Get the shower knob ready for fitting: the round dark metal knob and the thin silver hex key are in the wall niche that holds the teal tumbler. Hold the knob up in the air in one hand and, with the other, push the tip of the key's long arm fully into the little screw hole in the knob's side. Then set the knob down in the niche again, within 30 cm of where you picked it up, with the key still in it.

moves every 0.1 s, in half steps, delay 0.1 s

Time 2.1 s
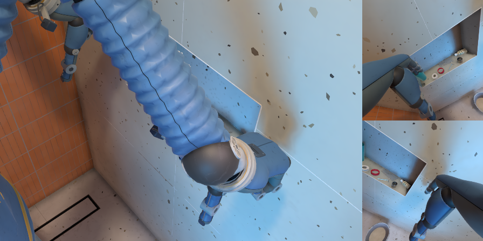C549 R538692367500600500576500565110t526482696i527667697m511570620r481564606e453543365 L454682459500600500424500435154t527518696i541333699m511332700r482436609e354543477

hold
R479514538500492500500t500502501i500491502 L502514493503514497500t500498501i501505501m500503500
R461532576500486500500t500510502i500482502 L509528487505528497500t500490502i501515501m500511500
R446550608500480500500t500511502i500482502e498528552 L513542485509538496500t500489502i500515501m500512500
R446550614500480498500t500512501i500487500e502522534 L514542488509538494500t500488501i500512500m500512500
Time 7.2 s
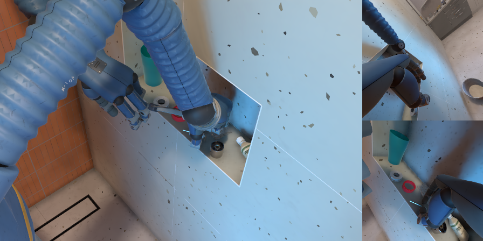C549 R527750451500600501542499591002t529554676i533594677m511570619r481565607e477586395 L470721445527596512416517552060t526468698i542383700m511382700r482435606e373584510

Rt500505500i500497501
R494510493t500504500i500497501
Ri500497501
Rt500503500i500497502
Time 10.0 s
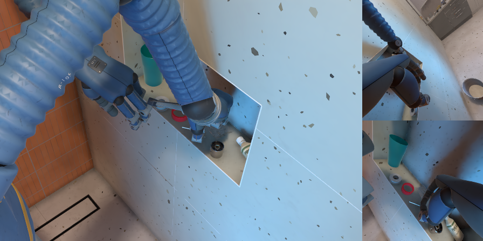C549 R527744451500600500542500591000t530565676i535586678m511572601r481569590e476581393 L470721445527596512416517552060t526468698i542383700m511382700r482435606e372584510

R496492499
hold
hold
hold
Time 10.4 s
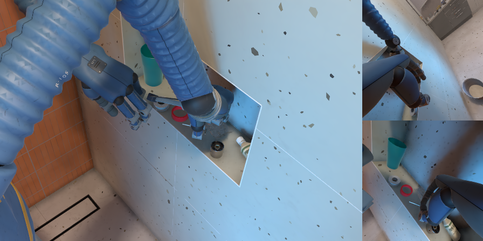C549 R527742451500600500542500591000t530565676i535586678m511572601r481569590e475579391 L470721445527596512416517552060t526468698i542383700m511382700r482435606e372584510

hold
R493496498
hold
hold
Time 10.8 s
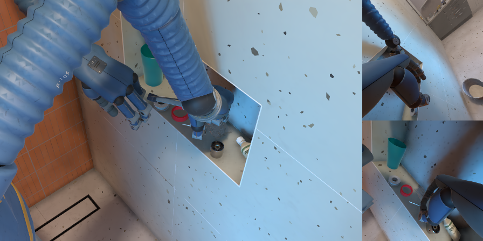C549 R527742451500600500542500591000t530565676i535586678m511572601r481569590e475579391 L470721445527596512416517552060t526468698i542383700m511382700r482435606e372584510

hold
R483492482499508511500
R470486464497520521500
R461480450497528528500
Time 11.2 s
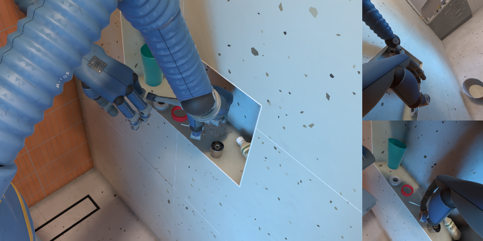C549 R525741449497600499545502589000t530565676i535586678m511572601r481569590e476578391 L470722445527596512416517552060t526468698i542383700m511382700r482435606e372584510

R458480447497528530500
R458482448498528532500
R461484452496528532500
R468486454496528532500
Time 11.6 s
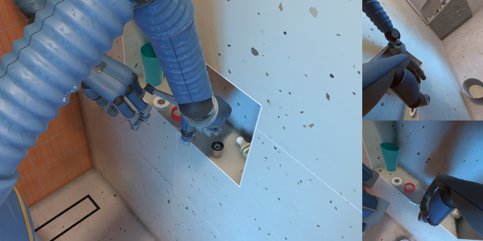C549 R517738440480598500559512580000t530565676i535586678m511572601r481569590e483572377 L470721445527596512416517552060t526468698i542383700m511382700r482435606e372584510

R469486458496526532500
R473488459496526532500
R476486461498528532500
R478488462498528532500
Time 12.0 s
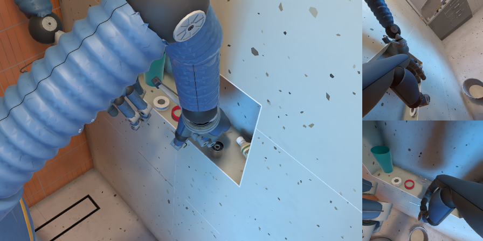C549 R512736433462592502569527568000t530565676i535586678m511572601r481569590e496571359 L470721445527596512416517552060t526468698i542383700m511382700r482435606e372585511

R478488462498528532500
R479490464496528532500
R481490464496528532500
R481492466496528532500
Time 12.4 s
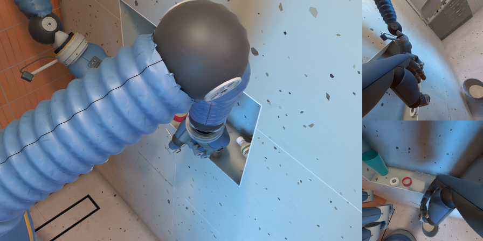C549 R508734426446584509573541554000t530565676i535586678m511572601r481569590e506575340 L470721445527596512416517552060t526468698i542383700m511382700r482435606e372585511

R481492466498528532500
R483492465498528532500
R484490467497528530500
R486490466497526530500
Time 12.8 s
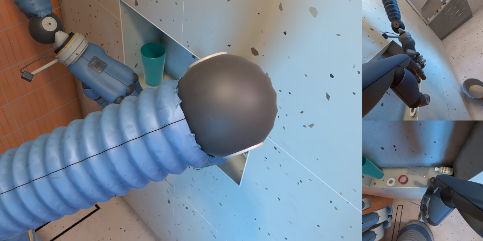C549 R505732421434572518573557539000t530565676i535586678m511572601r481569590e513581325 L470721445527596512416517552060t526468698i542383700m511382700r482435606e372585511

R484492467495526530500e528552429
R484492467496528532500e526552430
R484492467496528532500e521548435
R486492466497528530500e516544438
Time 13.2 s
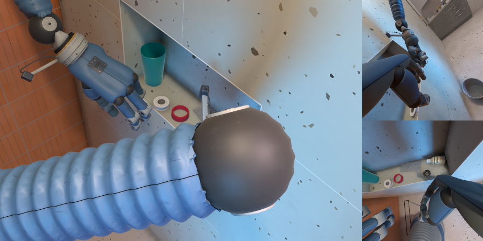C549 R502730415425560530566571525000t530565676i535586678m511572601r481569590e516587312 L470721445527596512416517552060t526468698i542383700m511382700r482435606e372585511

R483494465497526530500
R483494465497526530500
R482492467495526530500 L501498498
R482492467495528530500 L532498486
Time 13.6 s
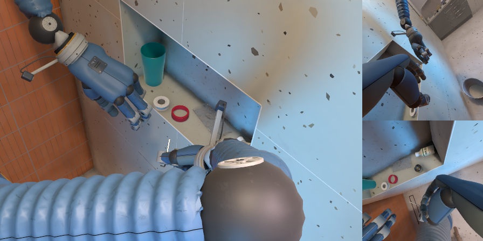C549 R499729410422546542555582513000t530565676i535586678m511572601r481569590e518593300 L470721445527596512416517552060t526468698i542383700m511382700r482435606e372585511

R482492467495528530500 L567500473
R483494465497528530500 L594500462e584510446
R485492465497526530500 L603500458
R481492466497526530500 L601498457
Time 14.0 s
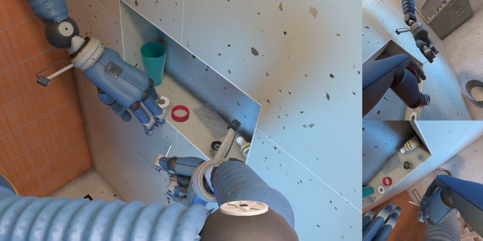C549 R497727404424533555540591501000t530565676i535586678m511572601r481569590e517598289 L483722440526596512416516552060t526468698i542383700m511382700r482435606e381585505

R478490468497526530500 L597496459
R475490467495528530500 L598496461
R478490468495528530500 L598496461
R479492466495526530500 L600498461
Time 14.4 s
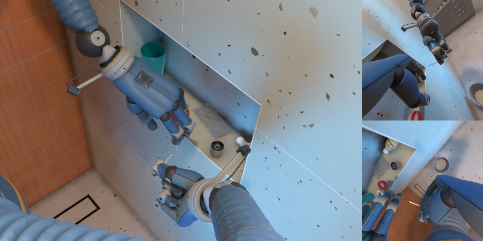C549 R494725399430521568522597494000t530565676i535586678m511572601r481569590e516602278 L501723433525596513416515552060t526468698i542383700m511382700r482435606e395585492

R480492468497526530500 L600500463
R479492466497526530500e483538440 L600504471
R477490466497526530500 L595510485
R475490467497526530500 L585516504
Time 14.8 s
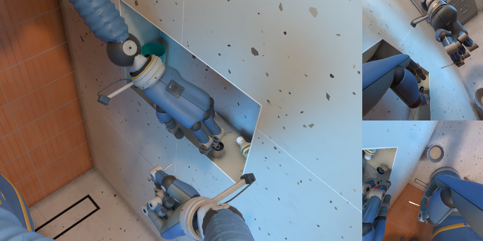C549 R492724394440510580502599489000t530565676i535586678m511572601r481569590e512606268 L520724427524596512416514552060t526468698i542383700m511382700r482435606e407587478

R473488467497526530500 L573522521
R476488469497526530500t502511495i501491496 L557524531
R476488471497526528500 L541522533
R483492482499516519500 L522512523
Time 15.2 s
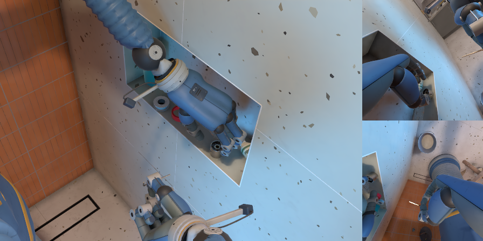C549 R489722388454502589482598488000t530565677i534586678m511572601r481569590e507610256 L533729430525596512416515553060t526468698i542383700m511382700r482435606e414595472

R489494490500506510500
R495496497
hold
L496498501
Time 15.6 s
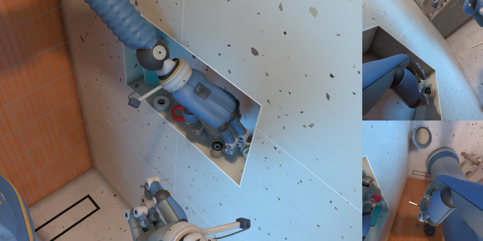C549 R488721387459500591475596489000t530565677i534586678m511572601r481569590e504611252 L536730432526596512416516552060t526468698i542383700m511382700r482435606e415599474

hold
hold
L494496501
L493496504
hold
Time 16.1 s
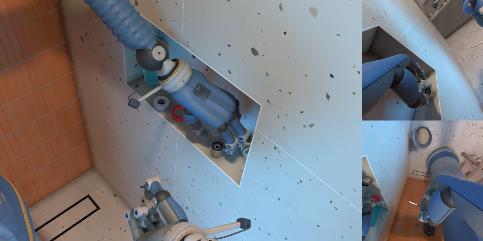C549 R488721387459500591475596489000t530565677i534586678m511572601r481569590e504611252 L536730432527596512416517552060t526468698i542383700m511382700r482435606e415599475

hold
hold
L501516504502508501500
L506534507502514501500
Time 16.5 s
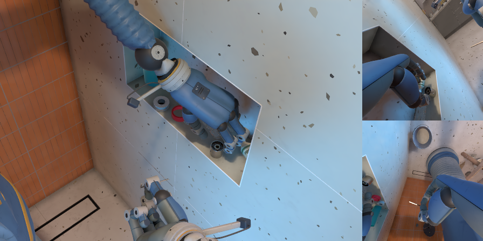C549 R488721387459500591475596489000t530565677i534586678m511572601r481569590e504611252 L535730432527596512416517552060t526468698i542383700m511382700r482435606e415599475

L506544509502514501500
L504536507502508500500
L499526504
L494520500
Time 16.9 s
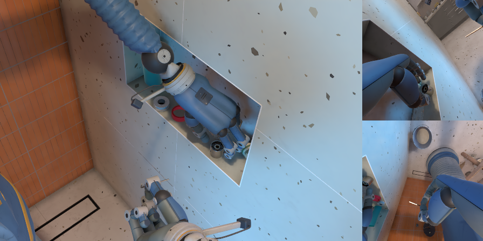C549 R488721387459500591475596489000t530565677i534586678m511572601r481569590e504611252 L537737434526596512420514559060t526468698i542383700m511382700r482435606e417606477

L494518500
L496516501
L498512500
hold
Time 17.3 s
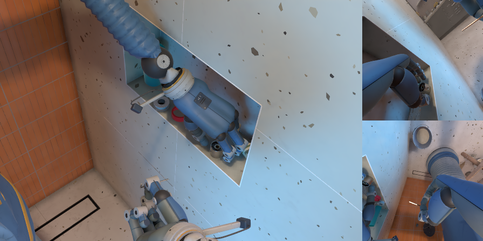C549 R488721387459500591475596489000t530565677i534586678m511572601r481569590e504611252 L536741434527596512420515559060t526468698i542383700m511382700r482435606e417609478

hold
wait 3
L496496499
hold
hold
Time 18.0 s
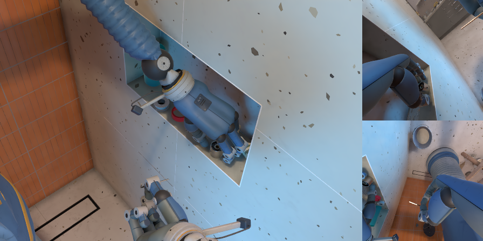C549 R488721387459500591475596489000t530565677i534586678m511572601r481569590e504611252 L537742434527596512420514559060t526468698i542383700m511382700r482435606e417610478

hold
Lt500496500i500505500m500505500
Lt500495500
Lt500495500i500506500m500505500
Lt500496500i500506500m500505500
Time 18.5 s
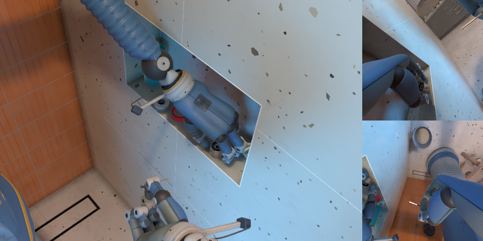C549 R488721387459500591475596489000t530565677i534586678m511572601r481569590e504611252 L536742433527596512420515559054t527466698i542386700m511386700r482435606e417610478

Lt500497500i500506500m500505500
Lt500497500i500506500m500505500
Lt500496500i500506500m500505500
Lt500496500i500506500m500505500
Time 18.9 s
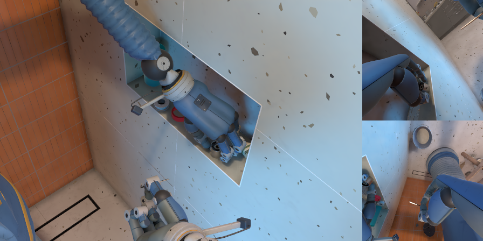C549 R488721387459500591475596489000t530565677i534586678m511572601r481569590e504611252 L537742433527596512420515559043t527461698i542393700m511392700r482435606e417610478

Lt500496500i500506500m500505500
Lt500496500i500506500m500505500
Lt499500500i500501500m500501500
Lt500491498i499504498m500504498r500500498
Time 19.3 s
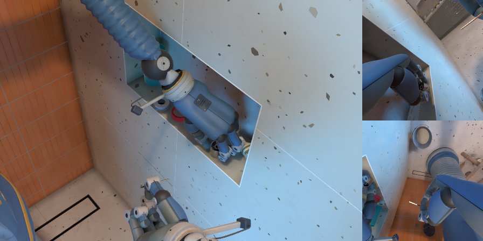C549 R488721387459500591475596489000t530565677i534586678m511572601r481569590e504611252 L537742433527596512420515559034t527458698i542400700m511397700r482435606e417610478

Lt501481495i499508497m500508496r500500495
Lt502474493i498512496m500511495
L498496500r500500495
Lt503475493i498513496m499512496r500500495
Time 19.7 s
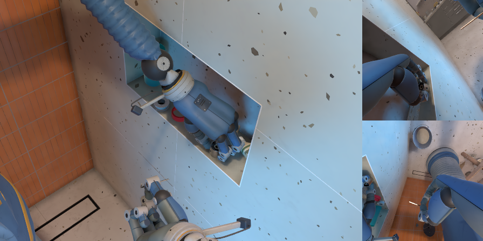C549 R488721387459500591475596489000t530565677i534586678m511572601r481569590e504611252 L536742433527596512420515559030t526456697i542401699m511398699r482435602e417610478

hold
Lr500499496
Lr500499496
hold
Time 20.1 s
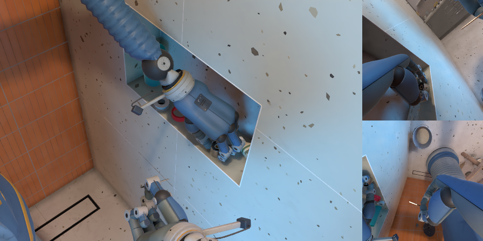C549 R488721387459500591475596489000t530565677i534586678m511572601r481569590e504611252 L537742434527596512420515559030t526456697i542402699m511399699r482435597e417610478

L494490500r500499496
L488460493
L477426483499498502500m500511496r500498497
L458414463497494505500
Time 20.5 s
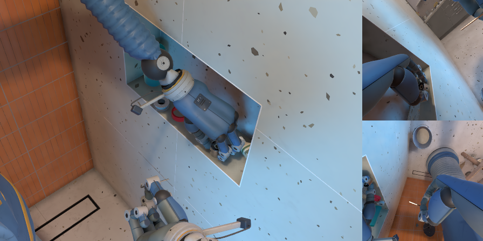C549 R488721387459500591475596489000t530565677i534586678m511572601r481569590e504611252 L536742433527596512420515559030t527456697i542402699m511399699r482434593e417609478

R495496503 L439426445497490511500
R492498525498502500500 L424450432497488513500
R490498550 L423462430498488515500e497420414
R491500562 L426472436498488515500
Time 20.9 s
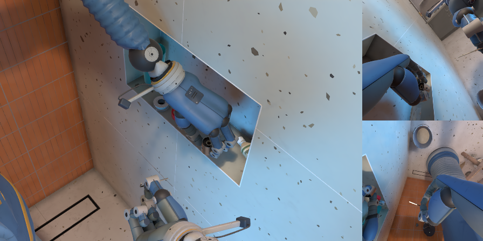C549 R488721388459499591475596489000t530565677i534586678m511572601r481569590e505612253 L527727425523597511417513554030t527456697i542402699m511399699r482432591e414591471

R495500561 L435476444498490515500
R505500546 L448478455497492511500
R512500532 L458482463498494509500
R519500520498502500500 L472490478498496507500
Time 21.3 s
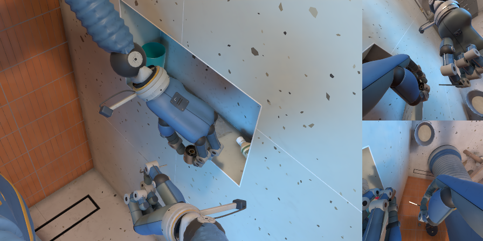C549 R487722399459500591474596489000t530565677i534586678m511572601r481569590e511614262 L516723414515598511413508548030t527456697i542402699m511399699r482432591e411580460

R520498514
R514498507
hold
L496496501
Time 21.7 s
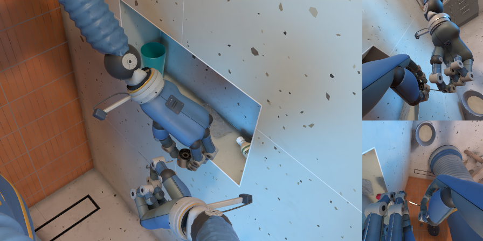C549 R491722402459500591473596488000t530565677i534586678m511572601r481569590e513614266 L512722411513599510412506546030t527456697i542402699m511399699r482432591e411577456

hold
hold
R498500499507500502500t503511495i501490495
R500502498516498506500
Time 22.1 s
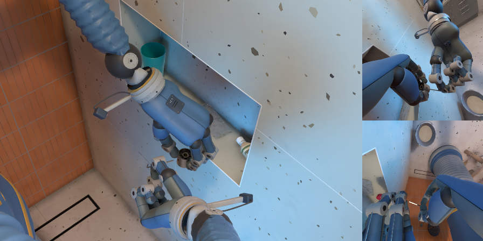C549 R491722402459500591474596488000t530565677i534586678m511572601r481569590e513613266 L512722411512599510412506546030t527456697i542402699m511399699r482432591e411576456

R503504495523498511500
R505504495526498512500
R505504495525498510500 L496496501
R503504497523498511500t502512494m500501500
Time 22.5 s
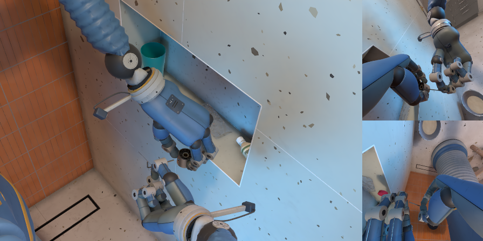C549 R492723402458487590468595499000t530564677i534585678m511572601r481569590e513625261 L512722411512599510412506546030t527456697i542402699m511399699r482432591e411577456

R501502498523500511500t501512494
R504502499523500511500
R506502500518500508500
R509502502514502505500
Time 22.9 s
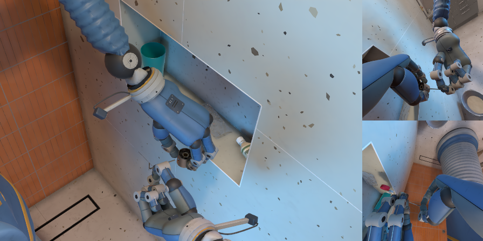C549 R492723401458471586461591512000t529564677i534585678m511572601r481569590e514635261 L512722411512599510412506546030t527456697i542402699m511399699r482432591e411576456

R505500503507502502500
hold
R498496499
hold
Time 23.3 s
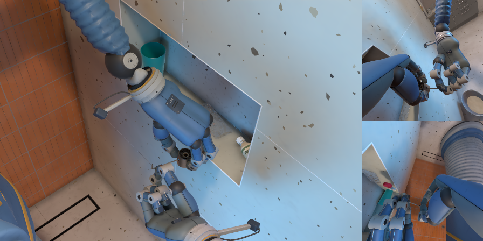C549 R494723402459464584459589518000t529564677i534585678m511572601r481569590e515638263 L512722411512599510412506547030t527456697i542402699m511399699r482432591e411576456

hold
R496496499491498496500
R496494499484498492500
R498490499476496487500e498462499
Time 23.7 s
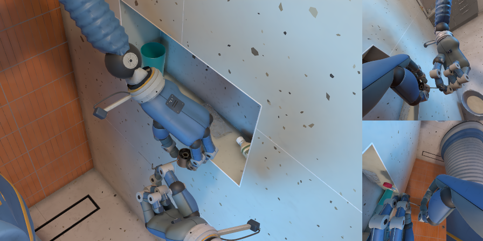C549 R494723401459466585459590517000t529564677i534585678m511572601r481569590e515637263 L512722411512599510412506546030t527456697i542402699m511399699r482432591e411576456

R498488499476496487500
R498490500476496487500
R498490500476496487500
R498490500476494487500
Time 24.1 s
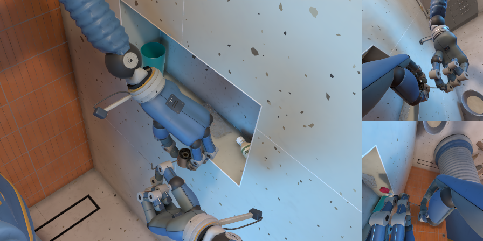C549 R494723401456481588466594503000t529564677i534585678m511572601r481569590e513630261 L512722411512599510412506547030t527456697i542402699m511399699r482432591e411576456

R498490500476494487500
R496490501477494489500
R496490501479496489500
R496492501484496492500
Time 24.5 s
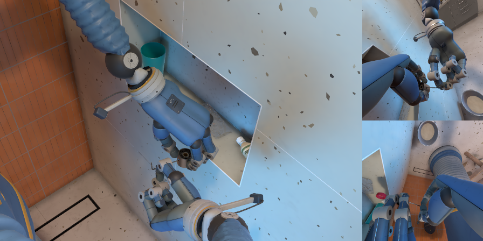C549 R494723401453498588473596488000t529564677i534585678m511572601r481569590e514617266 L512722411512599510412506546030t527456697i542402699m511399699r482432591e411576456

Lt504475493r499499499
hold
hold
R498496499
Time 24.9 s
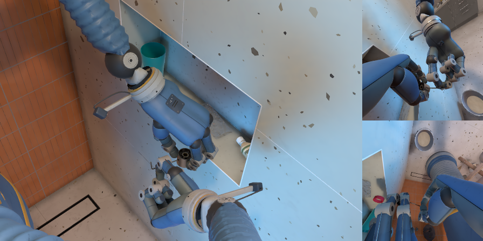C549 R494723401452506588477595480000t529564677i534585678m511572601r481569590e515610271 L512722411512599510412506546030t527456697i542402699m511399699r481431590e411576456

R498496499502500500500
L496496501
hold
R499496502
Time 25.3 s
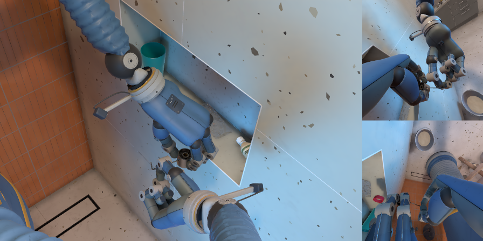C549 R494723401452506587477595481000t529564677i534585678m511572601r481569590e515610270 L512722411512599510412506546030t527456698i542402699m511399699r481431590e411576456

R503496503
R505496505
R505496505
R505498505
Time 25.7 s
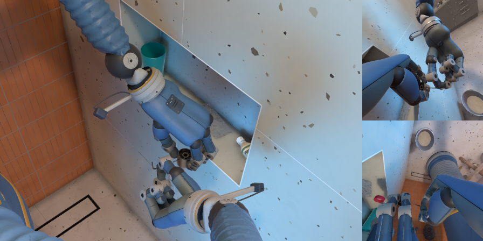C549 R495723401452505587477595481000t529564677i534585678m511572601r481569590e515610271 L512722411512599510412506546030t527456698i542402699m511399699r481431590e411576456

R505498503
R503498503
R502498501
R501498504
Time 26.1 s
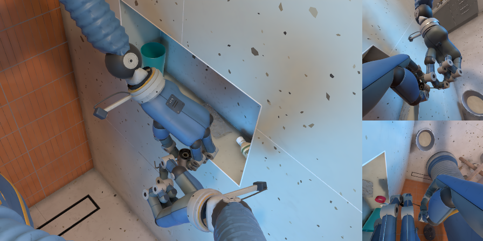C549 R497723402452505587477595481000t529564677i534585678m511572601r481569590e516611272 L512722411512599510412506546030t527456698i542402699m511399699r481431590e411576456

R500496502
Le508512498
Le507514504
Le507516511
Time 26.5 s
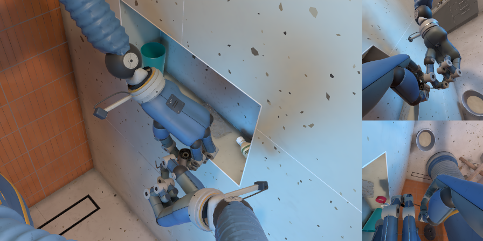C549 R497723403452505587477595481000t529564677i534585678m511572601r481569590e516611273 L512722411512599510412506546030t527456698i542402699m511399699r481431590e411576456

Le507518513
Le507518513
Le508520515
Le506520517
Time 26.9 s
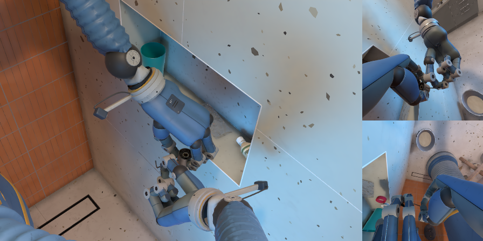C549 R497723403452506587477595481000t529565677i534585678m511572601r481569590e516611272 L512722411512599510412506546030t527456697i542402699m511399699r481431590e411578460

Le507524521
Le507526521
Le506528525
Le505532530
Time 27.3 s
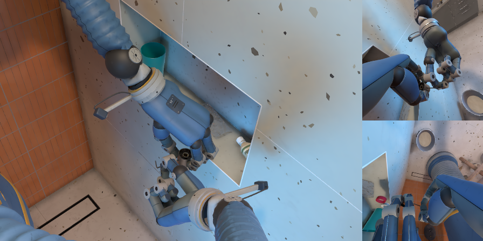C549 R497723403452505587477595481000t529565677i534585678m511572601r481569590e516611272 L512722411512599511412506546030t527456698i542402699m511399699r481431590e410582466

Le504536534
Le505540536
Le504546540
Le502550543
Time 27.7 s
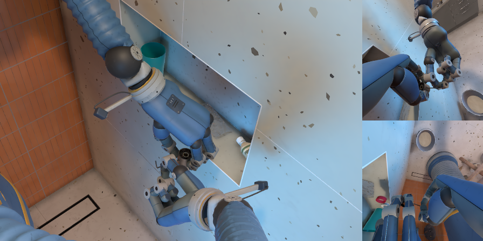C549 R497723403452505587477595481000t529565677i534585678m511572601r481569590e516611272 L513722411512599511412506546030t528456698i542402699m511399699r481431590e410587474

Le503560547
Le501562547
Le501568547
Le500570543
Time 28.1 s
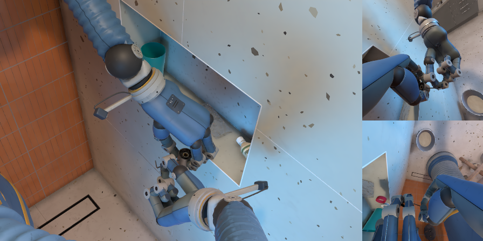C549 R497723403452505587477595481000t529565677i534585678m511572601r481569590e516611272 L513722411512599511412506546030t528456698i542402699m511399699r481431590e409596483

L496498499e500580543
Le499582539
Lt502475493m499510496e499586537
Le498586533
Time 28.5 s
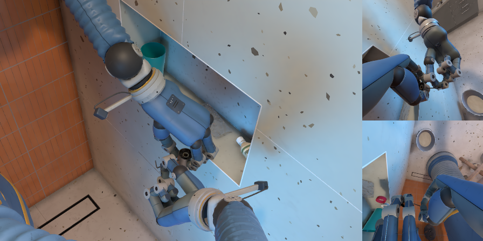C549 R497723403452506587477595481000t529565677i534585677m511572601r481569590e516611272 L513722411512599511412506546030t528456698i542402699m511399699r481431590e408608492

Le497586530
L494498500504500491500e497570521
L489498499511500479500
L488496495511510477500
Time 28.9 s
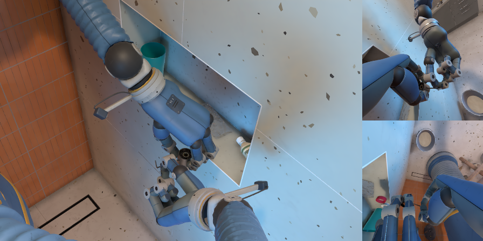C549 R497723403452506587477595481000t529565677i534585677m511572601r481569590e516611272 L512722411512599511412506546030t527456697i542402699m510399699r481431590e406622498

L490494494506522484500
L496496499498528500500e496482501
R498498500 L499500504491524515500
L505498505485516524500
